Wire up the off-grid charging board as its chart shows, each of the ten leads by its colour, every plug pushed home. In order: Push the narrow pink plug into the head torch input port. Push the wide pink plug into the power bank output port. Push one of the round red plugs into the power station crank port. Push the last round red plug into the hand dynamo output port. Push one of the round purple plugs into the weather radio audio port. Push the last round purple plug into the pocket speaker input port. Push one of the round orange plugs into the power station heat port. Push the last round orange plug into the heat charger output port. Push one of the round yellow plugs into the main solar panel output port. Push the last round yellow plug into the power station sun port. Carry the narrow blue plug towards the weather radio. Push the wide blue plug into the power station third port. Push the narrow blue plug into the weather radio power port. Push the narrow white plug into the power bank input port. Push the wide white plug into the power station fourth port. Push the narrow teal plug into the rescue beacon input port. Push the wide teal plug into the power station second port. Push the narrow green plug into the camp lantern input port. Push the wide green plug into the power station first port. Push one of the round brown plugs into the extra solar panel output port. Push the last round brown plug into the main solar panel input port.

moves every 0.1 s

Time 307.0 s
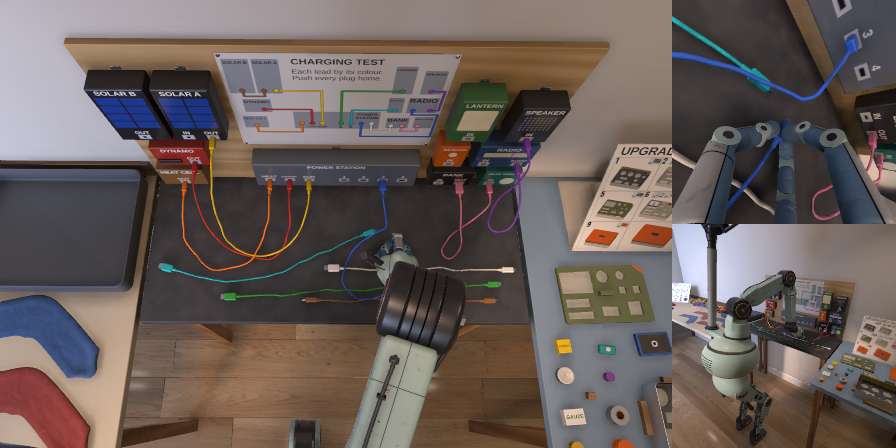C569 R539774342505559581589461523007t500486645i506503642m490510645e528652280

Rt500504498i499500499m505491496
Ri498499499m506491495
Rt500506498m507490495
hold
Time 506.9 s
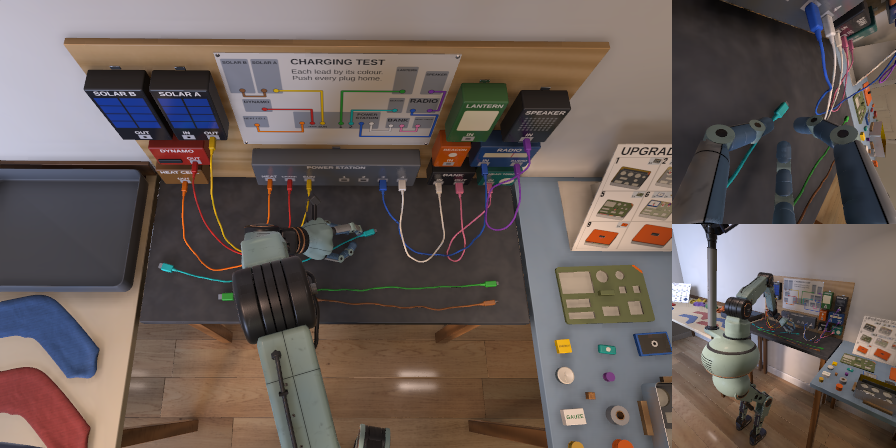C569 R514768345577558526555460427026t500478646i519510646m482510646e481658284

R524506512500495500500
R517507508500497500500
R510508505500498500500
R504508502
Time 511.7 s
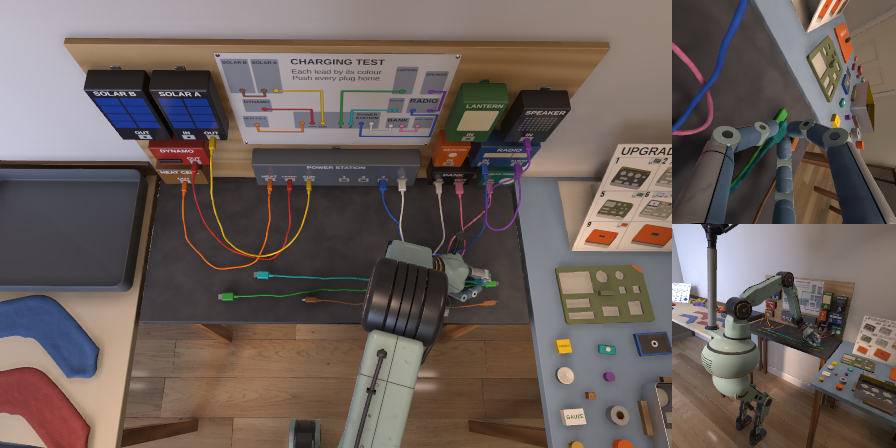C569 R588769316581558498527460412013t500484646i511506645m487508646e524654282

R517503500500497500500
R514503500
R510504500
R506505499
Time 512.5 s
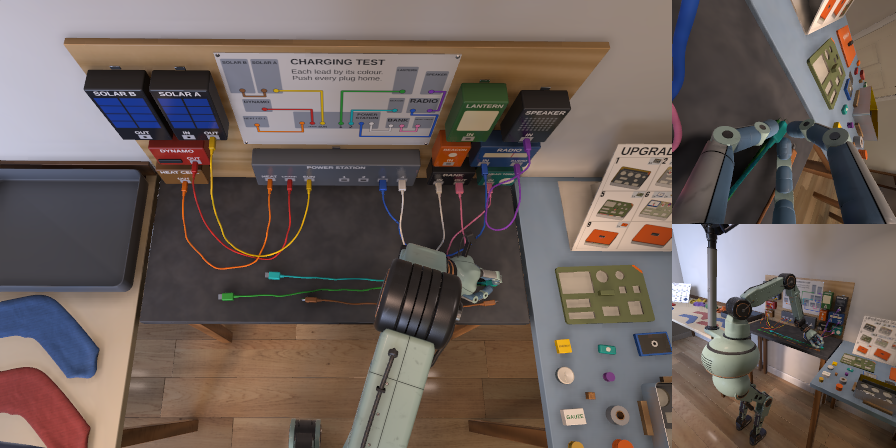C569 R594771316581558500528460413013t500484646i511506645m487508647e528656282

hold
hold
R500499500
R499499500
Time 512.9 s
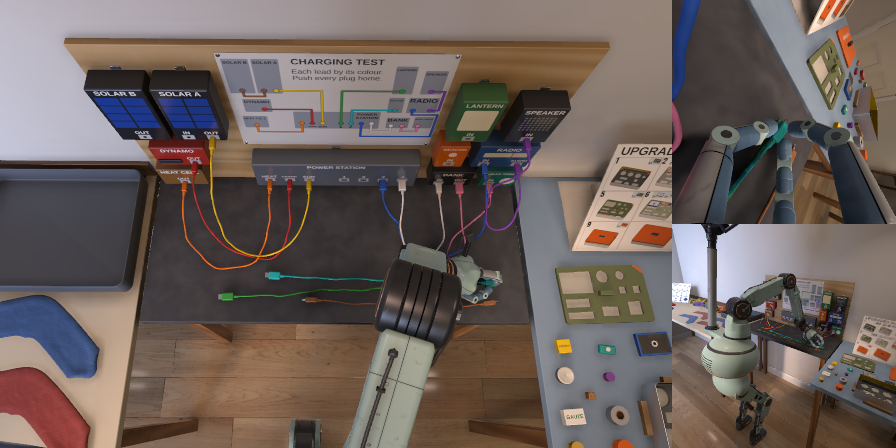C569 R594771316581558500528460413015t500483646i512507645m486509647e528656282

R496500500
R493500500
R492500501
R493501500
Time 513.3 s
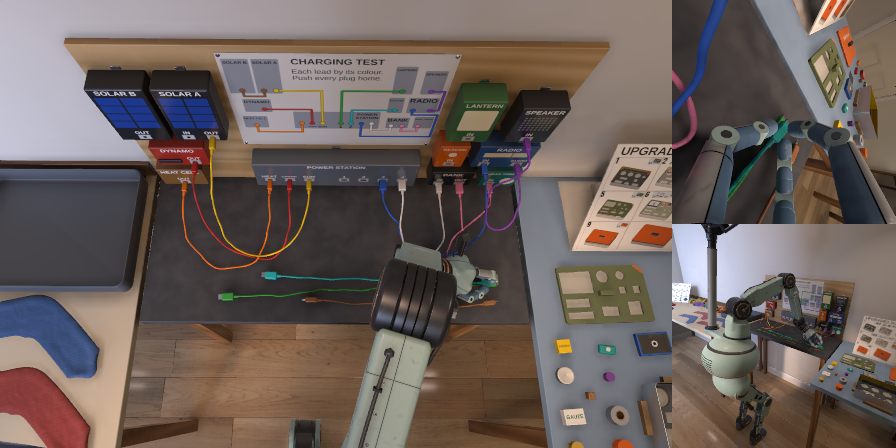C569 R591771317581558500529460413015t500483646i512507645m486509647e527655282

R495503500
R498504500
R500505500
R500504500
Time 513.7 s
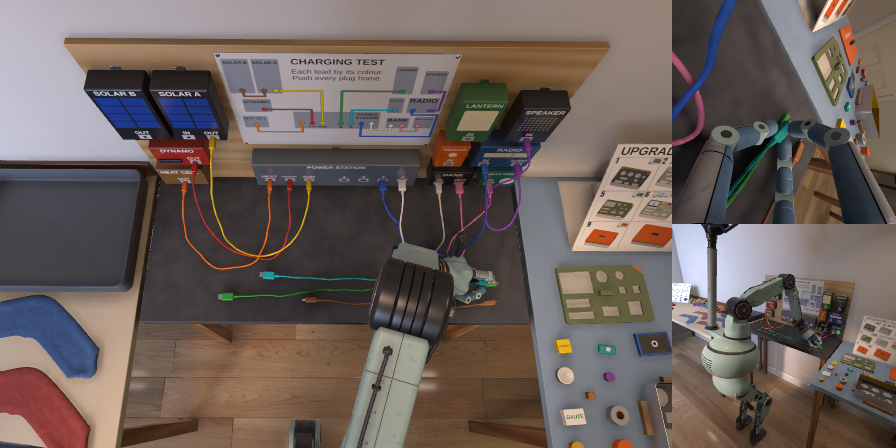C569 R590773317581558500528460413015t500483646i512507645m486509647e526657283

hold
hold
hold
Rt500503501i499499502m504497500
R500499500
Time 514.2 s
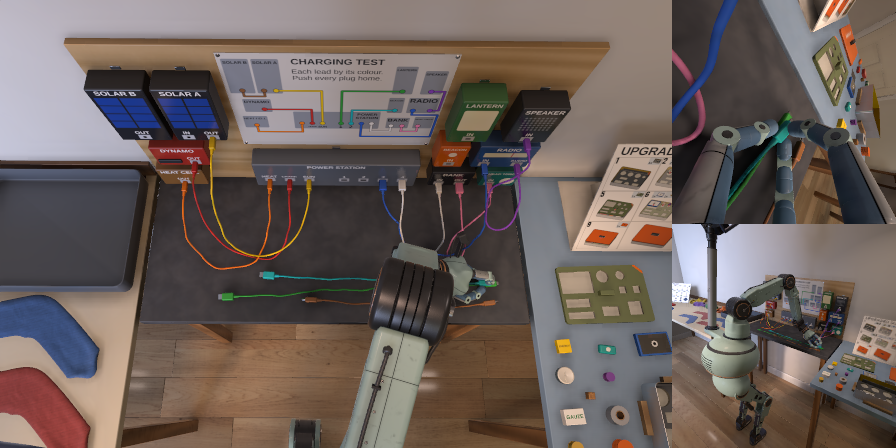C569 R590773317581558500528460413014t500484647i512507646m487508647e526657283

Rt500499500i498498501m500499500
Ri496497500
Ri495497500m499500499
Ri495498500
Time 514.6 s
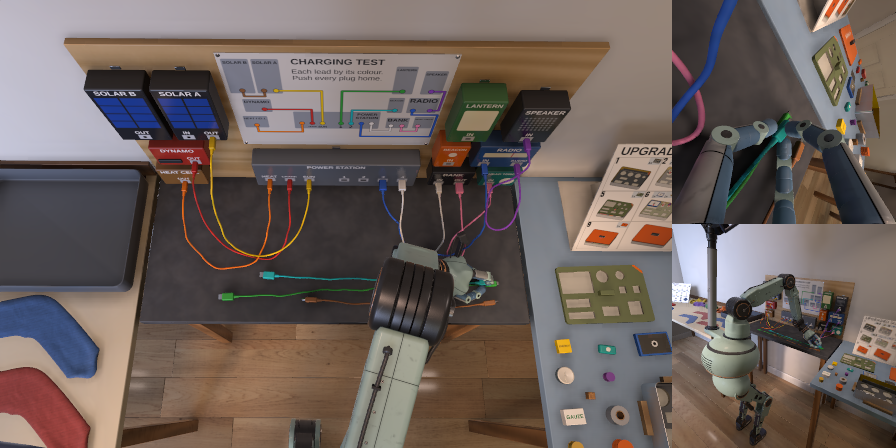C569 R590773317581558500528460413013t500482646i508505647m486508647e526657283

R500498500t500501500i498499499m502498499
R501496500t500504499i494497496m507496497
R504496500i496498496m506496497
R507498500i497498498m505497498
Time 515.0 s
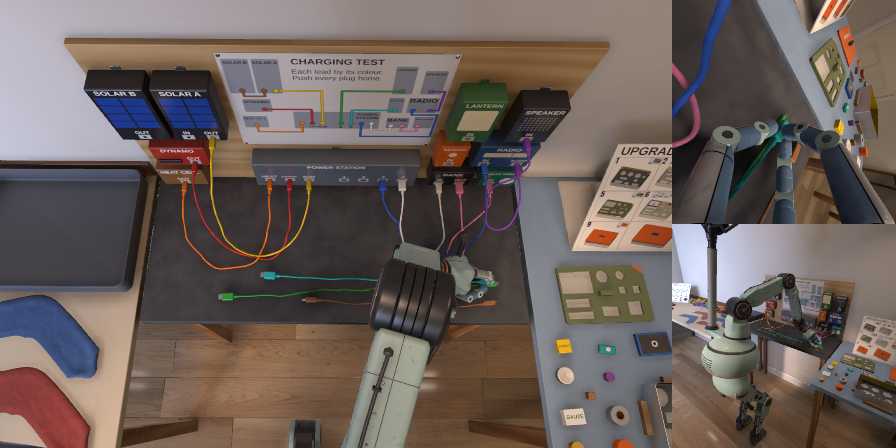C569 R591771317581558500528460413008t500483646i505503645m488507646e526656283

R509500500t500505498m505496498
R508501499t500506498i497498499m506495497
R505501500t500506497i496498498m507495496
R502502500t500504498i497498498m505496497
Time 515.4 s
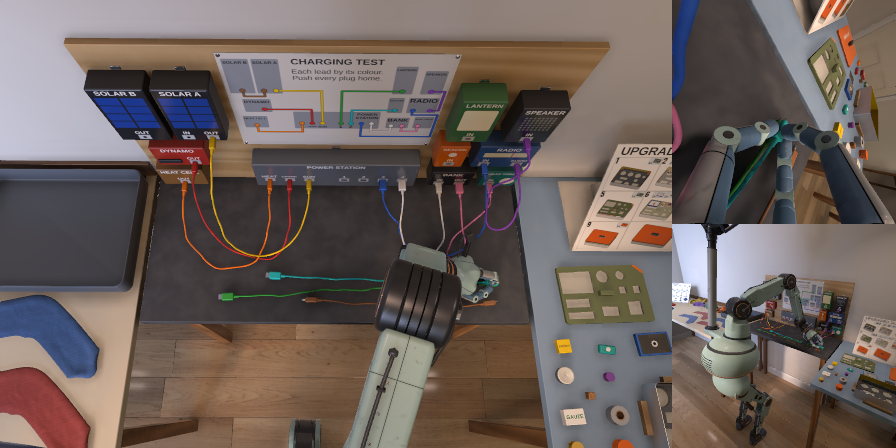C569 R594772316581558499528460413007t500484646i504502645m489507646e528656282

Rt500501499i499500499m502499499
Rt500498500i501501500m499500500
Rt500496500i503502500m497502500
Rt500495500i505503500m495502500
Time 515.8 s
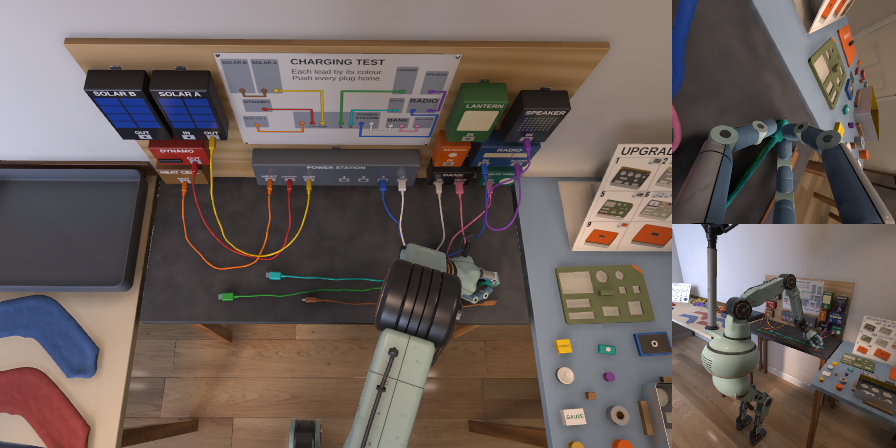C569 R594772316581558500528460413012t500481646i506504645m487509646e528657282

Rt500495500i511506501m495502500
Rt500499500i510506501
Ri508504501
Ri504502501
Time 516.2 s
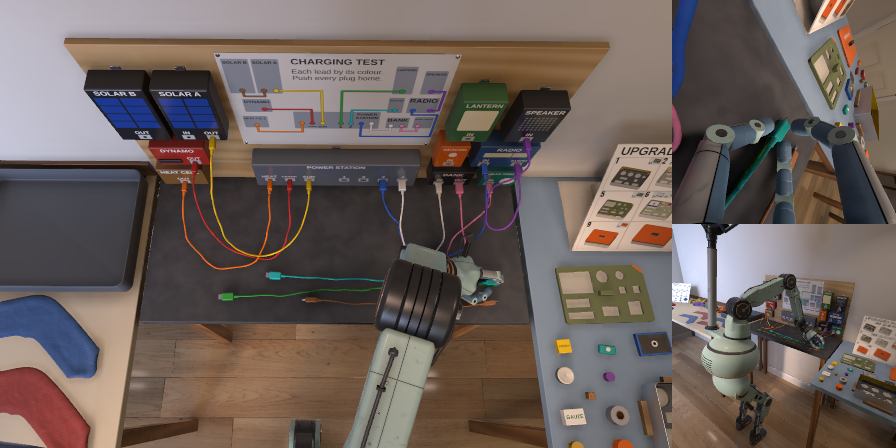C569 R594772316581558500528460413024t500479646i516509646m483510646e528657282

Ri502501501
R500499501
hold
R500499500
hold
R499499500
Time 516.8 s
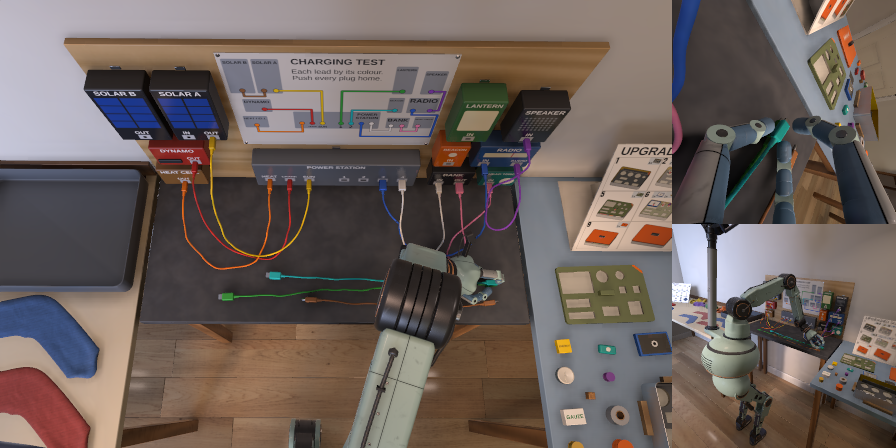C569 R594772316581558500528460413025t500479646i517510646m482510646e528656282

R496500500
R493500500
R491500500
R492501500
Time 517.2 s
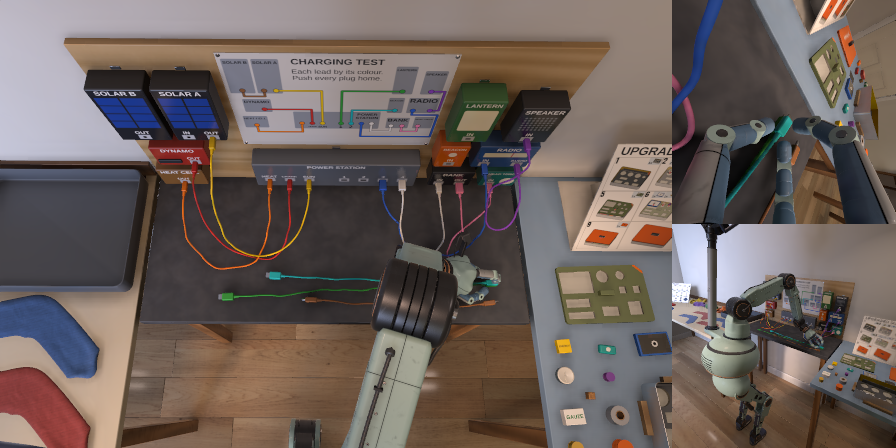C569 R591771317581558500529460413025t500479646i517510646m482510646e527656282

R495503500t500503499i496498498m504497498
R498504500t500502500i499500500m501499500
Rt500502500i497498499m503498499
R500501500t500504498i494496497m506497497
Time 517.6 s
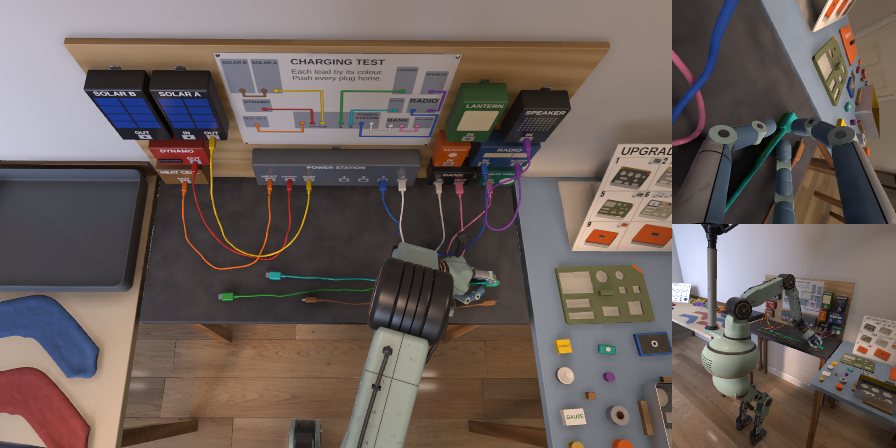C569 R590773317581558500528460413021t500481646i515509646m484509646e526657283

Rt500501500i499499500m501500500
Rt500499501i503502502m497502502
hold
R502500500
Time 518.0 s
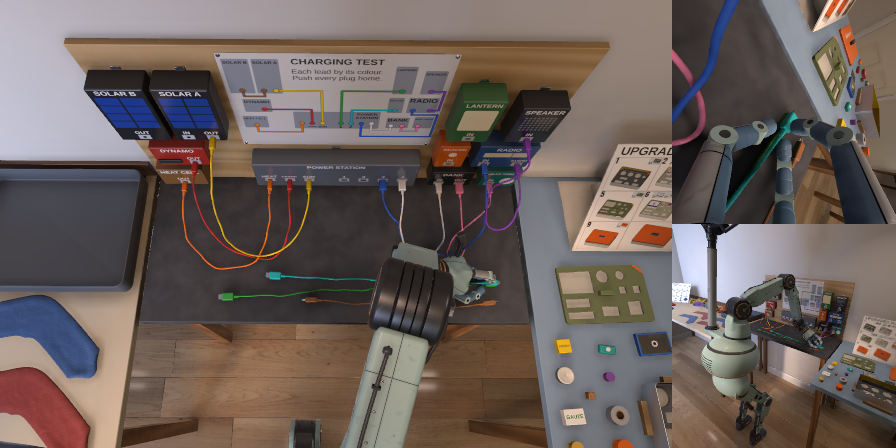C569 R590773317581558500528460413021t500481646i516509646m484509646e526657283

R504501500
hold
R501501500t500505500i495497500m505497500
R500501500
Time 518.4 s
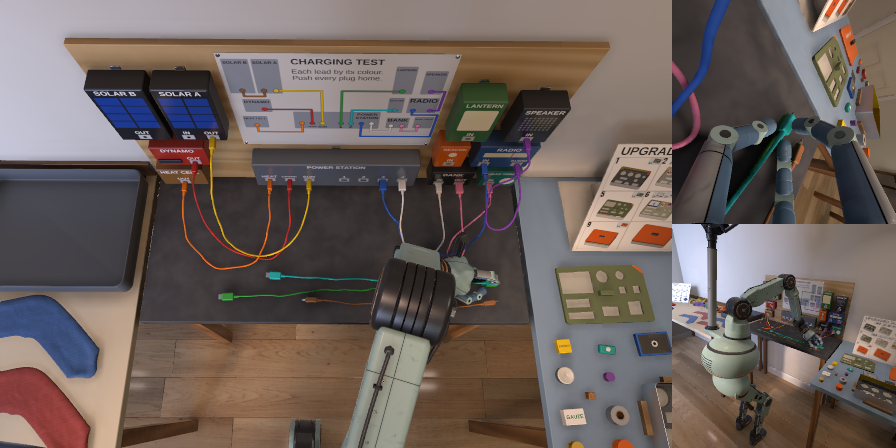C569 R591773317581558500528460413022t500481646i516510647m483510647e527657283

R500502500t500505500i495497500m505497500
Rt500505500i495497499m505497499
R500501500t500505500i495497499m505497499
R500501500t500501500i498499499m502499499
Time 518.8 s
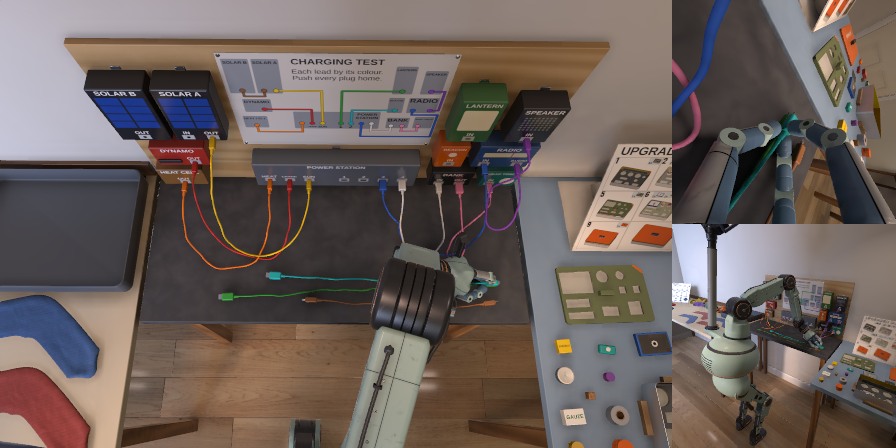C569 R591773317581558500528460413010t500487647i512507647m489506647e527658283

R500502500t500503498i494496496m505497497
Rt500504497i491495495m507496496
Rm506496497
hold
Rm505497497
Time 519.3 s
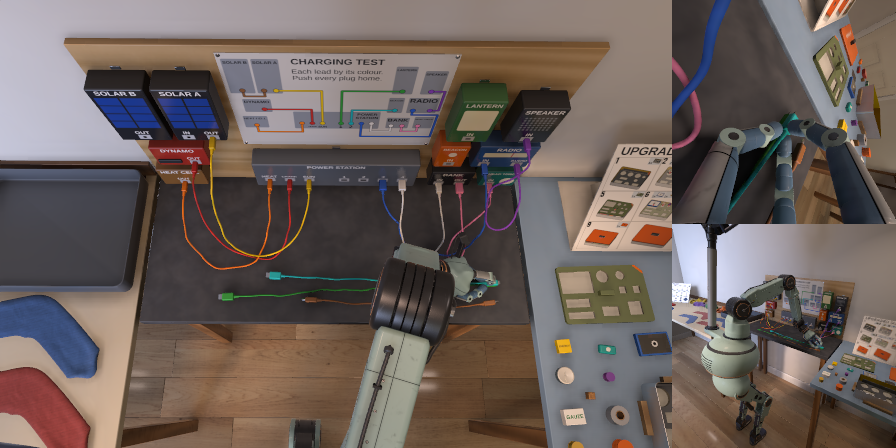C569 R591774317581558500528460413008t500489646i512507647m491506646e527658283

R500498500
R500495500i490494495
R501493500t500504498i492496496m506497497
R501491500
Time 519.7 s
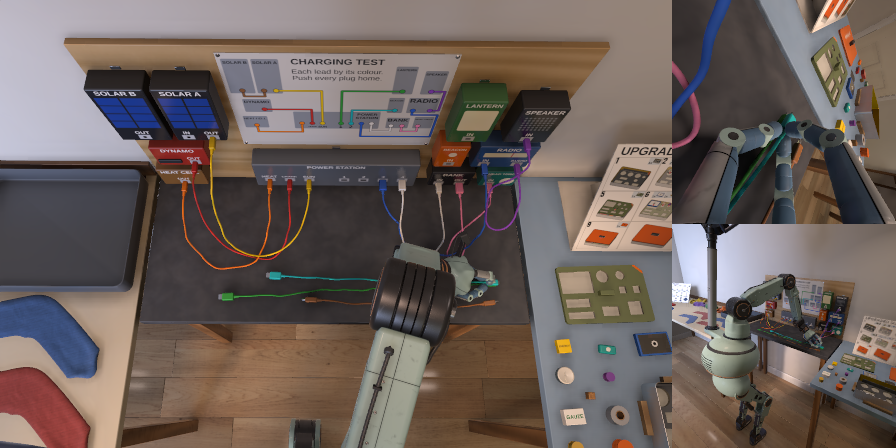C569 R591772317581558500529460413005t500489646i509505646m491505646e527656283

R500490500i494496497m507497497
R500491500
R500494500
Rt500505498
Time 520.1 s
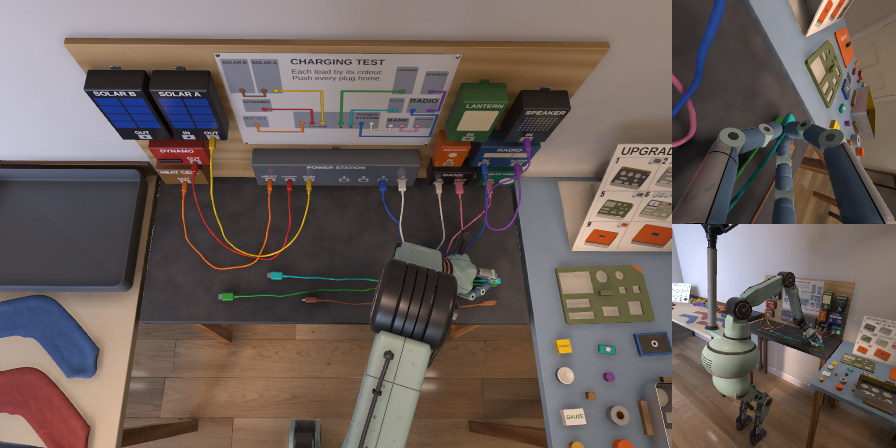C569 R591768317581558500529460413005t500489646i509505646m491505646e526653281

hold
hold
R500495500500496500500
R500490500500492500500
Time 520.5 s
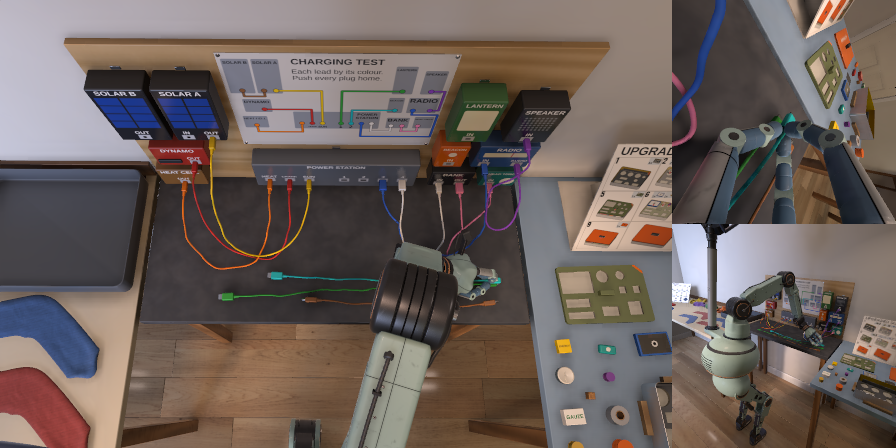C569 R591767317581558502530460414005t500489646i509505646m491505646e526652281

R500487499501490499500
R499486501501489499500
R496484505501487499500
R493483509501486499500
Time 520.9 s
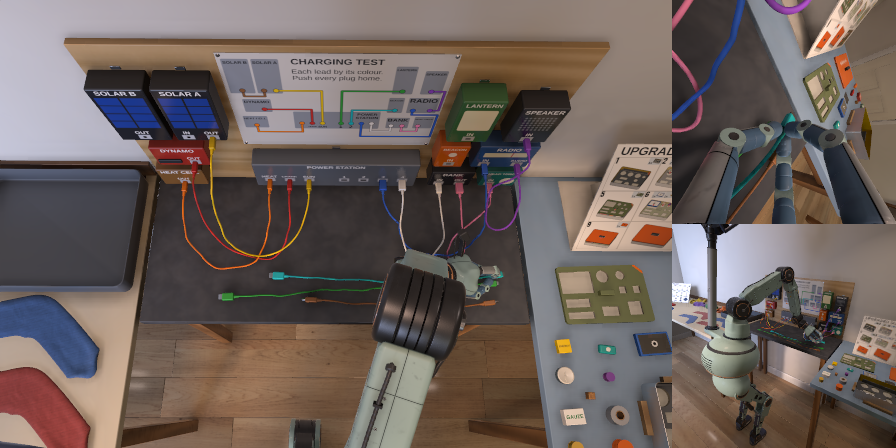C569 R590761318580557516544460420005t500489646i509505646m491505646e526645277

R490481513501484499500
R488479516501482499500
R487479518501481499500
R486480519501481499500
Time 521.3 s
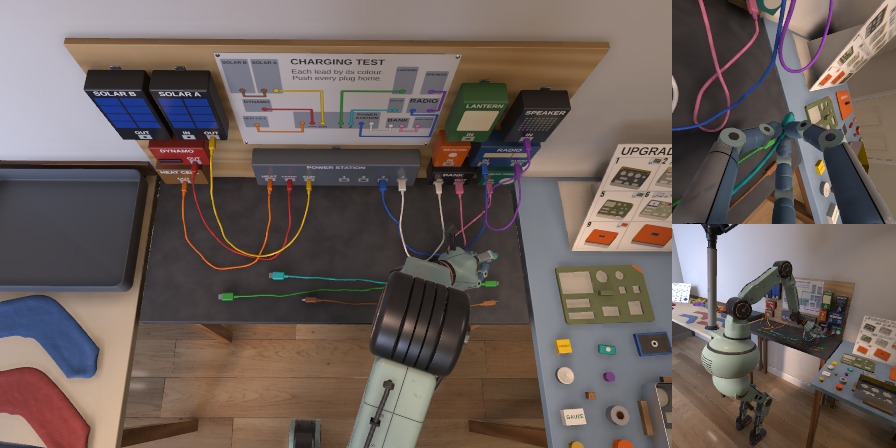C569 R585752325574556537563460433005t500489646i509505646m491505646e525637272

R486481520502481499500t500506497i492496495m508496495
R486481521502481499500t500507497i491495495m509495495
R486482521502481499500t500508496i490494494m510494494
R486482521502481499500
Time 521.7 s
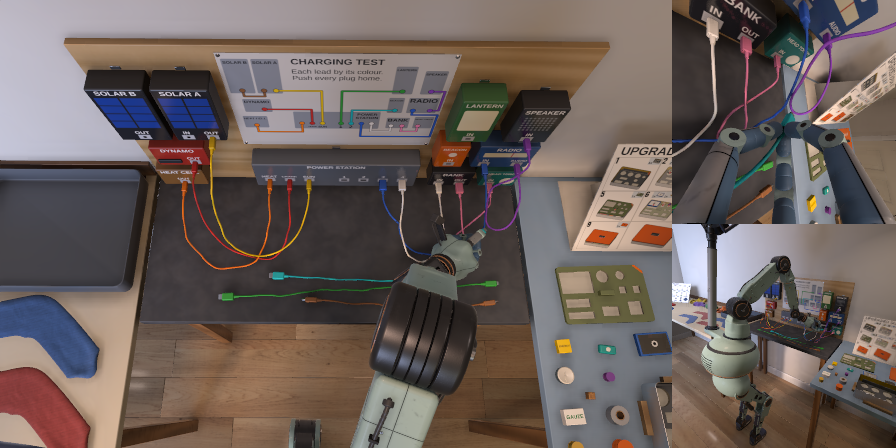C569 R578744335562553558578460452004t500489646i508505646m491505646e524631267

R486483522502481498500
R486485522502482498500
R486486523502481499500
R486487523501481499500
